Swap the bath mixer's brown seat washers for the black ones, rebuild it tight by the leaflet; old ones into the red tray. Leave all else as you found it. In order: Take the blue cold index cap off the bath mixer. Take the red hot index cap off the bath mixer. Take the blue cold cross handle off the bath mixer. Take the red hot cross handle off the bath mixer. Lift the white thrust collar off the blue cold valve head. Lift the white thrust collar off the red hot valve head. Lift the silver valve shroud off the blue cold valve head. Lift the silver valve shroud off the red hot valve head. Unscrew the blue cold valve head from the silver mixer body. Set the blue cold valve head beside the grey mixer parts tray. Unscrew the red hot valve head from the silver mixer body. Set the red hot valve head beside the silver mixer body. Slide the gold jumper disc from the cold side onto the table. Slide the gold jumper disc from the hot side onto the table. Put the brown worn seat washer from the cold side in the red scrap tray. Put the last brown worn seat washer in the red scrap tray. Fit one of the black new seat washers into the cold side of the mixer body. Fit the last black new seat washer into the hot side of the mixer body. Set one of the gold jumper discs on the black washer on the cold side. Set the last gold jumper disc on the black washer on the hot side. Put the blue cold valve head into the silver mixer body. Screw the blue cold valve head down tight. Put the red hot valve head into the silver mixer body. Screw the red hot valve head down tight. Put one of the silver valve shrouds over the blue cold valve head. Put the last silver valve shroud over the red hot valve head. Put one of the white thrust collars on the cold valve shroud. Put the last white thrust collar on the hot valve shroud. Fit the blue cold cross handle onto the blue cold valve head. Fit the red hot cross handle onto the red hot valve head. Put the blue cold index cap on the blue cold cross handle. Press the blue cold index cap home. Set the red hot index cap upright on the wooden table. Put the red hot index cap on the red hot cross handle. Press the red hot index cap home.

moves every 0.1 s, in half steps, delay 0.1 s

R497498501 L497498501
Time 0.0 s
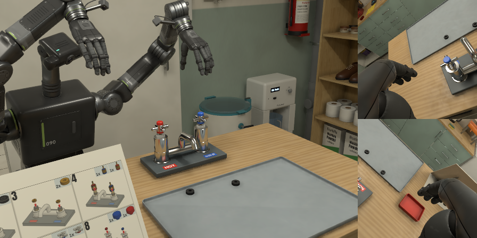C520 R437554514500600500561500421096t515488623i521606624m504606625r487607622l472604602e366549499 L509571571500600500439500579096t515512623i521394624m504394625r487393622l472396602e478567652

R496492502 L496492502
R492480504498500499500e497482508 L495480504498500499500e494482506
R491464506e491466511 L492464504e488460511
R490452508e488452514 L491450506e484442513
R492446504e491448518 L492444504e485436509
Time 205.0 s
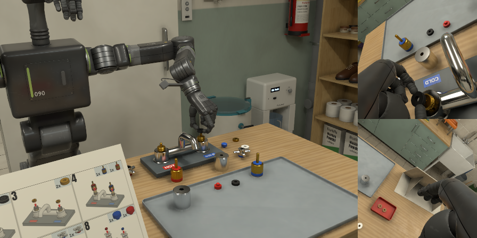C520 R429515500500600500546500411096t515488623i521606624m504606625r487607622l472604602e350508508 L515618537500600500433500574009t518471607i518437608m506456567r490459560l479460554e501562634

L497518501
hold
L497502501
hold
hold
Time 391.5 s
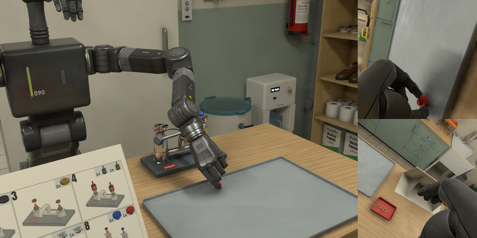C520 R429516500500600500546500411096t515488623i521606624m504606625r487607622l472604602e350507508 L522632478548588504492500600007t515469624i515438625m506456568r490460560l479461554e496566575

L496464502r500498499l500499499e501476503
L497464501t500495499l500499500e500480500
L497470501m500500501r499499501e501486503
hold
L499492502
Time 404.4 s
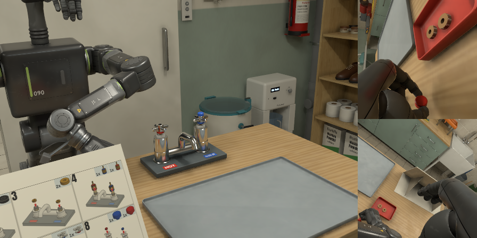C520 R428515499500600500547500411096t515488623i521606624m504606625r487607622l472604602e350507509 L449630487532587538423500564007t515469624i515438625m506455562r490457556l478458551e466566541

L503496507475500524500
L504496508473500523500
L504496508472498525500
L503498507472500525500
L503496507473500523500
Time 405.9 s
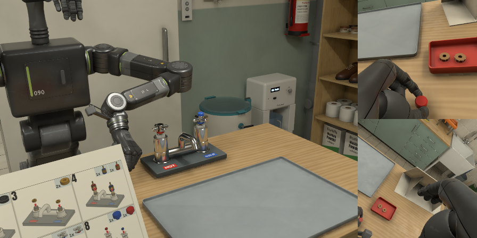C520 R429516500500600500546500411096t515488623i521606624m504606625r487607622l472604602e350507508 L450630489471589466423500564007t515468624i515438625m506455562r490457556l478458551e497579580

L501502506474500521500
L499508504483500515500
L498514503
L497512501
L498508499
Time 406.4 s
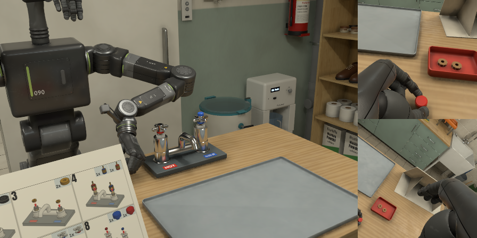C520 R429515500500600500546500411096t515488623i521606624m504606625r487607622l472604602e350507508 L450632489459577451423500564007t515468624i515438625m506455562r490457556l478458551e499586590

L497506501
L496504502e499498497
L497502501e501496496
Lt500492498i501509498
Lt500497499i500503499
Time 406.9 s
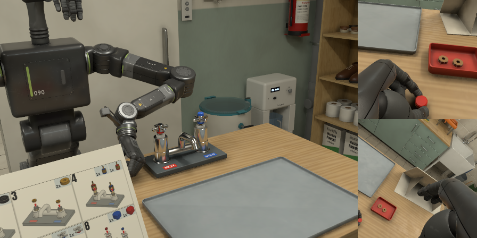C520 R429516500500600500546500411096t515488623i521606624m504606625r487607622l472604602e350507508 L450634489459577451423500564007t515468624i515438625m506455562r490457556l478458551e499586589

Lt500501500i500499500
Lt500501500i500499500
Lt500502500i500498500
Lt500502500i500498500
Lt500505500i500495500m500500502r500501501l500501501
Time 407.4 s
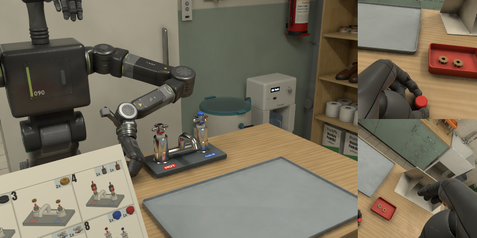C520 R429515500500600500546500411096t515488623i521606624m504606625r487607622l472604602e350507509 L450634489459577451423500564010t515471624i515436626m506455562r490457556l478458551e499586589

Lt500508500i500492500r500501502
Lm500501507r500502506l501502505
Lm500500506r500501504l501501504
Lm500500506l501502504
Lm500501505r500502503l500500504
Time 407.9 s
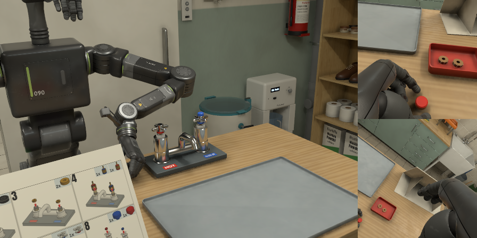C520 R429516500500600500546500411096t515488623i521606624m504606625r487607622l472604602e350507509 L450634489459577451423500564022t515479624i515427626m506456569r490459561l478461555e499586589

Lm500500502r500502503
Lm500500502r500501503l501500502
Ll501500501
Lr500499501
Lm500500501r500499501
Lr500499501
hold
Lr500500501
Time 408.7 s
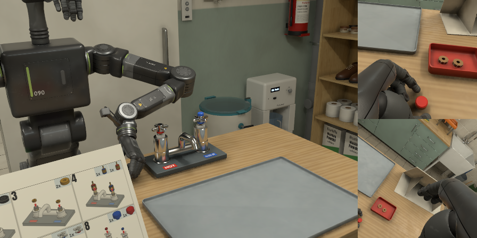C520 R429516500500600500546500411096t515488623i521606624m504606625r487607622l472604602e350507509 L450634489459577451423500564023t515479624i515427626m506456574r490460566l479461559e499586589

hold
L496498499
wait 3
L501488506
L503480509
L501476506
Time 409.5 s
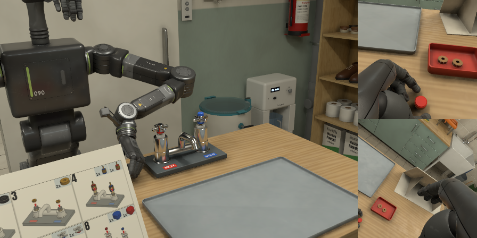C520 R429516500500600500546500411096t515488623i521606624m504606625r487607622l472604602e350507509 L450634489459577451423500564023t515479624i515427626m506456574r490460566l479461559e499586589

L497478501501500498500
L497482498503508492500
L495488497507518486500
L498494496509522482500
L497494498509524482500
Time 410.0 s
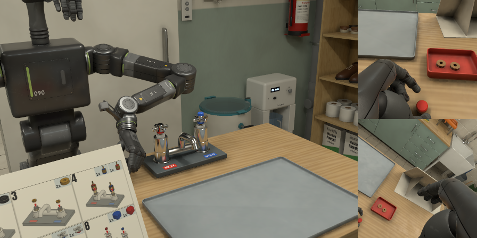C520 R429516500500600500546500411096t515488623i521606624m504606625r487607622l472604602e350507509 L450629489460580456427502569023t515479624i515427626m506456574r490460566l479461559e500582589

L496494499508524481500
L495492497509522479500e499468483
L495492497510522481500
L495492497509522482500
L494492498509524482500
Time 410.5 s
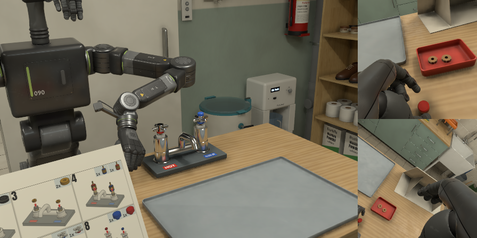C520 R429515500500600500546500411096t515488623i521606624m504606625r487607622l472604602e350507509 L450628489467590470444506582023t515479624i515427626m506456574r490460566l479461559e500575586

L495490497508522481500
L495490497508522481500
L494492498509522479500
L494490498510524481500
L493490496509524482500
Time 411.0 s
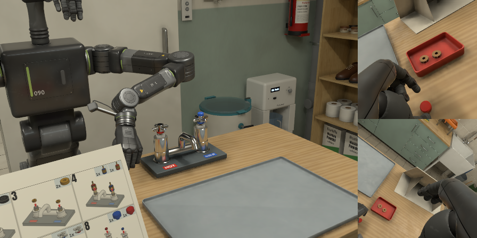C520 R429516500500600500546500411096t515488623i521606624m504606625r487607622l472604602e350507509 L450627489477596484462507592023t515479624i515427626m506456574r490460566l479461559e499569581

L495492497509522482500e492472480
L494494498508522481500e490472479
L494492498508522481500
L494494498509522482500
L496494499508518484500
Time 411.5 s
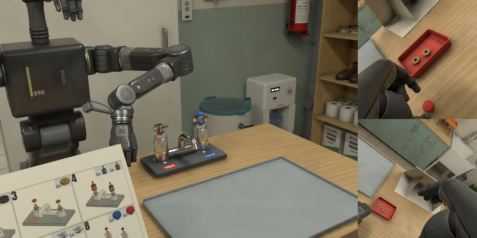C520 R429515500500600500546500411096t515488623i521606624m504606625r487607622l472604602e350507509 L449626488491600495483503599023t515479624i515427626m506456574r490460566l479461559e497563576

L496494499505514489500
hold
L497496501501502498500
hold
hold
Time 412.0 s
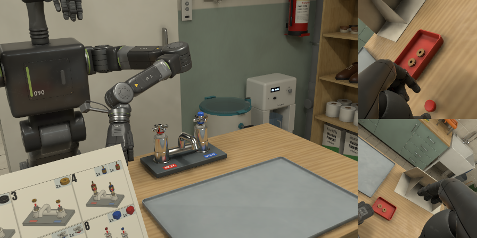C520 R429516500500600500546500411096t515488623i521606624m504606625r487607622l472604602e350507509 L449625488499600500494500600023t515479624i515427626m506456574r490460566l479461559e495560574

L497498501
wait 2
L497506501
L497514501499500497500
hold
L497502501
hold
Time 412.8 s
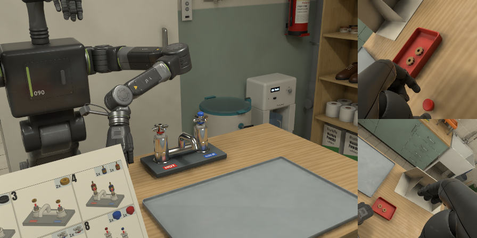C520 R429516500500600500546500411096t515488623i521606624m504606625r487607622l472604602e350507509 L449627488500600500493500600023t515479624i515427626m506456574r490460566l479461559e495561573

hold
L497498501t500501500i500499500m500500501
Lt500508501i501490501m499499511
Lt500519501i504480501m498487533
Lt500527499i504477499m499458546
Lt501524497i506482498m500446536
Lt501515498i505487498m502458516
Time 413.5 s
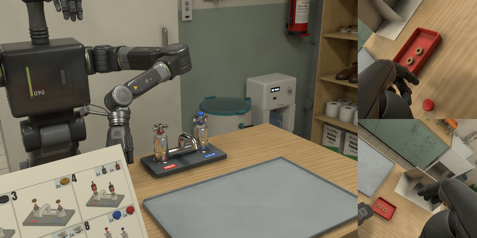C520 R429516500500600500546500411096t515488623i521606624m504606625r487607622l472604602e350507509 L449628488500600500493500600058t514498625i519407627m504442610r490460566l479461559e495561573

Lm502475502
Lm501489499
hold
Lt500495501i500508501m500507499
L497500501t500489501i500514501m500512500
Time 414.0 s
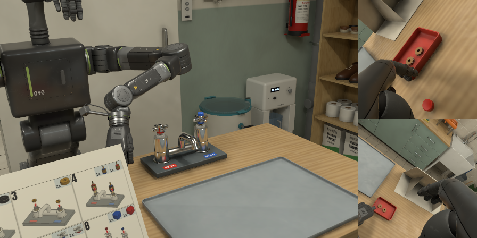C520 R429516500500600500546500411096t515488623i521606624m504606625r487607622l472604602e350507509 L449628488500600500493500600096t515512623i523394624m506394625r490460566l479461559e495561573

L497502501t500485501i500513500m500512500
L497506501t499487500i500511499m500513500
L499508502t499487500i500512500m500512500
L499512502t500487500i500513500m500512500
L497512501t500487500i500513500m500512500
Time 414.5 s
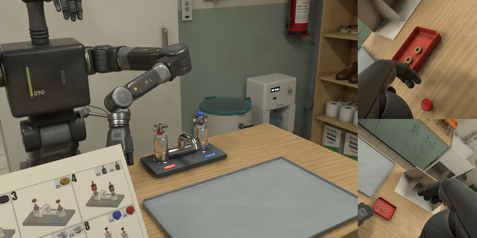C520 R429516500500600500546500411096t515488623i521606624m504606625r487607622l472604602e350507509 L449629488500600500493500600064t515494624i523415625m506414625r490460566l479461559e495562573

L497514501500502500500t500489500i500511500m500512500
L497512501t500491500i500504500m500505500
L497510501t500498500i500503500m500505500
L497506501t500498500
L497504501m500501500
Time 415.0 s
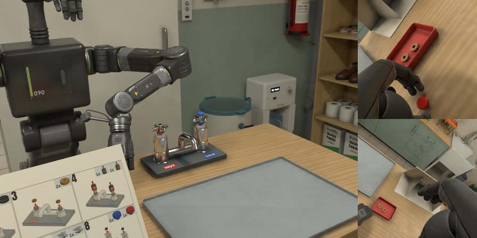C520 R429516500500600500546500411096t515488623i521606624m504606625r487607622l472604602e350507509 L449633488500600500494500600035t515478624i523429625m506428625r490460566l479461559e495564573

Lt501492499i500504500m500503499r500500498l500500499
L497500501500498500500t500496500m500505500r500499500l500500501
Lt500496500i500504500r500500501l500500501
Lt500497500i500504500m500504500r500500501
Li500504500m500505500
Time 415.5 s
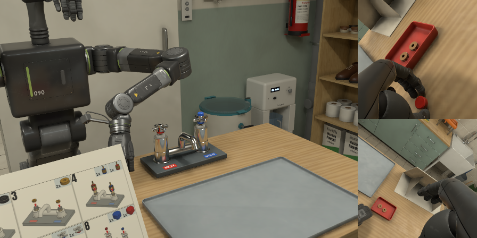C520 R429516500500600500546500411096t515488623i521606624m504606625r487607622l472604602e350507509 L449634488500600500493500600024t515473624i523434625m506434625r490460566l479461560e495565572

Lt500497500i500504500
Lt500497500i500504500m500504500
Lt500497500i500504500m500505500
L499494502t499500500i500501500m500501500
L499490502t500492498i500503499m500503498r500500499l500500499
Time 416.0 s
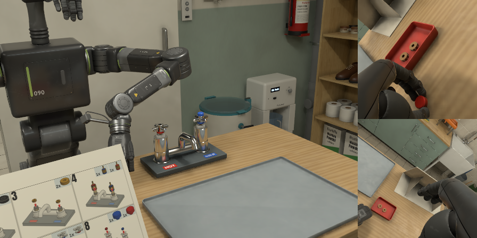C520 R429516500500600500546500411096t515488623i521606624m504606625r487607622l472604602e350507509 L449634488500600500493500600016t515470624i524439626m506439626r490460566l478461560e495565572

L497484501t501484495i499506498m499506497r500500497l501500497
L496480502t502479493i499508497m499509496
L497478501t502481494r500500497l501499497e498484499
L497478501i498510497m500510496r500500497l501500497
L497482501r500500497l500500498
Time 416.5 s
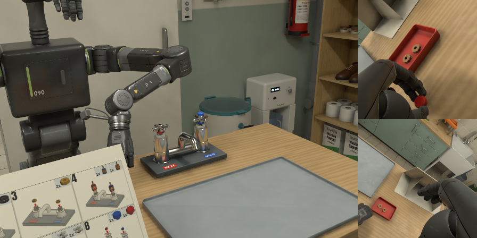C520 R429516500500600500546500411096t515488623i521606624m504606625r487607622l472604602e350507509 L449630488500600500493500600013t515467624i524440625m506440625r490460563l479461557e495563573

Lr500500497l500500498
L499494502r500500497l500500498
hold
Lr500499498l500499498
L497496501
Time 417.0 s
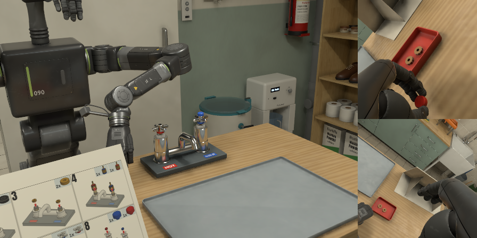C520 R429516500500600500546500411096t515488623i521606624m504606625r487607622l472604602e350507509 L449628488500600500493500600013t515468624i524440625m506440625r490460559l479461553e495561573

L501484503500498500500t502485495i499508497m500508497r500499498
L507470507500496500500t502486496i499507497m500507497r500499499l500499499
L523452523500492500500t502487496
L539440540500488500500t501488497i498506498r499499499l500499499
L551432553500484500500m500506497r499499499e526466570
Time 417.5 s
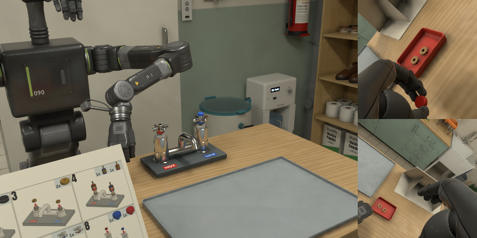C520 R429516499500600500546500411096t515488623i521606624m504606625r487607622l472604602e350507509 L452623490500600500490500600013t515468624i524440625m506440625r490459557l478459551e497559576

L558432557500482500500t501489497r499498499e524470576
L561430559500480500500e522472576
L561428559503480499500r500499500
L560428558503482499500m499505498
L558432557501482498500i499505498
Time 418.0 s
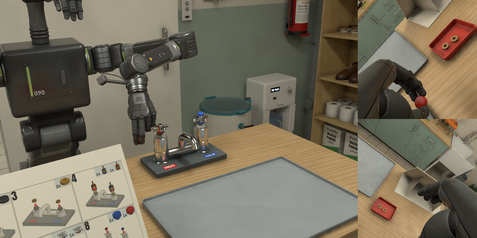C520 R429515500500600500547500411096t515488623i521606624m504606625r487607622l472604602e350507509 L467605505500600499474500597014t515469624i523440625m507440625r490457556l478458551e502552596

L554440552500482500500
L547454545500486500500
L532478531502490501500
L517498518503494499500
L506504509501496498500
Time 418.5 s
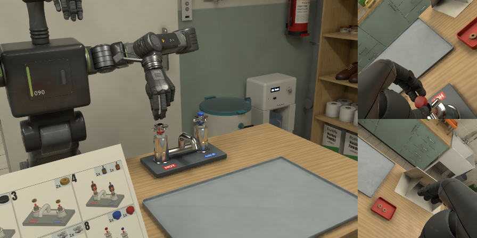C520 R429515500500600500546500411096t515488623i521606624m504606625r487607622l472604602e350507508 L480593517499600499462500592014t515468624i523440625m506440625r490457556l478458551e503551612

hold
L497498501
hold
hold
L498506499
L497514498
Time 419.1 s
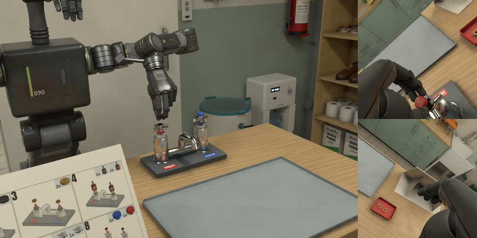C520 R429515500500600500546500411096t515488623i521606624m504606625r487607622l472604602e350507508 L481594518500600500460500592014t515468624i523440625m506440625r490457556l478458551e503552613

L497518498
L497516501500502500500
L497514501
L497510501e499496504
Le499494502
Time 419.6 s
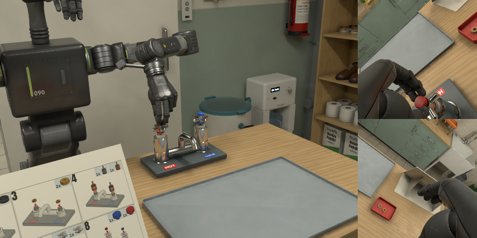C520 R429516500500600500546500411096t515488623i521606624m504606625r487607622l472604602e350507508 L481599518500600500461500592014t515469624i523440625m506440625r490457556l478458551e504553613

L497498501
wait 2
Lt500494498i500503499m500503499
L497496501500498500500t499500500i500501500m500501500
L497490501t500501500i500499500m500499500
L497480501t500501500i500498500m500498500
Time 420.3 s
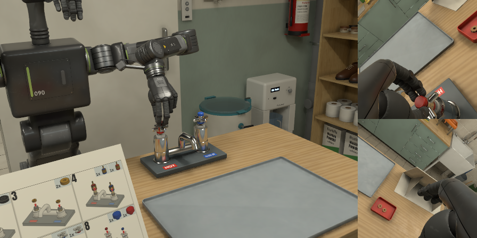C520 R429515500500600500546500411096t515488623i521606624m504606625r487607622l472604602e350507508 L481599518500600500460500592015t515469624i524440625m506440625r490457556l478458551e503553613

L497476501t500502500i500497500m500497500
L499478502t500502500i500497500m500497500
L499484502m500497500r500501501l500501501
L497492501500502500500i500498500r500500503
Lm500498500r500501504l501502505
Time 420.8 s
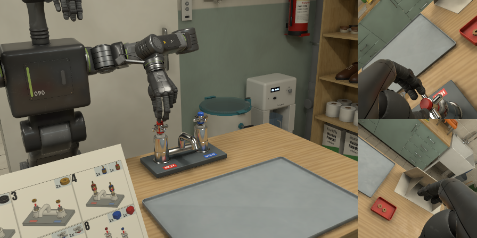C520 R429515500500600500546500411096t515488623i521606624m504606625r487607622l472604602e350507508 L481595518500600500460500592021t515472624i524436625m506435625r490457556l478458551e503551613

Lt500496500i500502500m501503500r500502509l501502508
Lt500494500i500504500m501505500
Lm500505500
Lt500495500i500504500m500505500
Lt500495500i500504500m500505500
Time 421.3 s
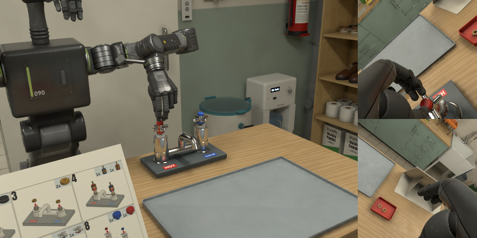C520 R429516500500600500546500411096t515488623i521606624m504606625r487607622l472604602e350507508 L481595518499600500461500592014t515467624i524438625m507439625r490459566l478461559e503551613

Li500504500m500504500
Lt500498499i500501500m500501499
Lt500494498i500502499m500503498r500500499l501500499
L497498501t500499500i500499500m500501500r500501500l501500500
L497504501t500497499i500502500m500502500r500500499l500500499
